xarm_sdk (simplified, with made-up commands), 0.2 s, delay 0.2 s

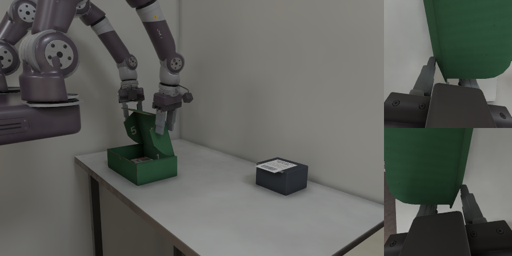R 433 -155 176, 3 20 -98, 98 16 6, 43. L 468 65 173, -4 -20 -98, -89 45 -6, 42. Base. Camera -230 -904 375, 71 67 -19, 69 -73 0
right.set_servo_cartesian([433.1, -155.5, 176.2, 176.4, -11.2, 100.2])
right.set_gripper_position(387)
left.set_servo_cartesian([468.5, 65.2, 173.4, -176.6, -11.3, -117.3])
left.set_gripper_position(382)
base.move(0.0, 0.0, 0.0)

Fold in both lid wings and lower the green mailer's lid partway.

right.set_servo_cartesian([409.0, -152.8, 147.8, 176.5, -11.4, 100.2])
right.set_gripper_position(379)
left.set_servo_cartesian([444.8, 69.2, 145.1, -176.9, -11.5, -117.0])
left.set_gripper_position(376)
